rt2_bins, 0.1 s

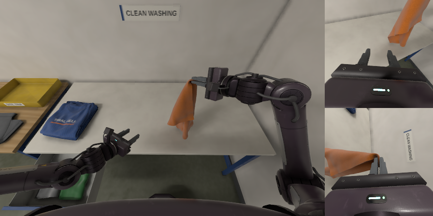R 549 -137 1325, 73 57 -39, 47 0 88, 4. L 423 148 1097, 75 -44 -50, -50 -86 0, 50. Base. Head 0 50. Camera 132 0 1644, 64 0 -77, 0 -100 0

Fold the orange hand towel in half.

0 128 128 128 128 128 128 255 128 128 128 128 128 128 139 128 128 128 128 128
